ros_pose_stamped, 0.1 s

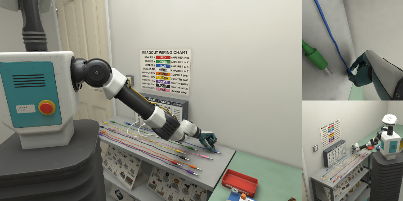R 203 -775 17, -50 -47 -73, 67 -74 2, 0, tips 14 36 122, 16 57 123, 6 44 72, -10 40 64, -21 39 57. Base. Camera -669 -258 595, 95 -17 -28, -18 -98 -2
pose: {position: {x: 0.2029, y: -0.7752, z: 0.0168}, orientation: {x: 0.870, y: 0.330, z: -0.339, w: 0.140}}
gripper: {position: 0.0000}
thumb: {thumb_x: 0.0144, thumb_y: 0.0364, thumb_z: 0.1224}
index: {index_x: 0.0162, index_y: 0.0568, index_z: 0.1234}
middle: {middle_x: 0.0065, middle_y: 0.0435, middle_z: 0.0719}
ring: {ring_x: -0.0096, ring_y: 0.0401, ring_z: 0.0639}
little: {little_x: -0.0214, little_y: 0.0394, little_z: 0.0574}
base: {forward: 0.0000, left: 0.0000, turn_left: 0.000}

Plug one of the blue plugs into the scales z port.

pose: {position: {x: 0.2023, y: -0.7741, z: 0.0107}, orientation: {x: 0.870, y: 0.330, z: -0.338, w: 0.139}}
gripper: {position: 0.0099}
thumb: {thumb_x: 0.0150, thumb_y: 0.0285, thumb_z: 0.1245}
index: {index_x: 0.0151, index_y: 0.0648, index_z: 0.1255}
middle: {middle_x: 0.0064, middle_y: 0.0437, middle_z: 0.0745}
ring: {ring_x: -0.0097, ring_y: 0.0401, ring_z: 0.0666}
little: {little_x: -0.0213, little_y: 0.0394, little_z: 0.0599}
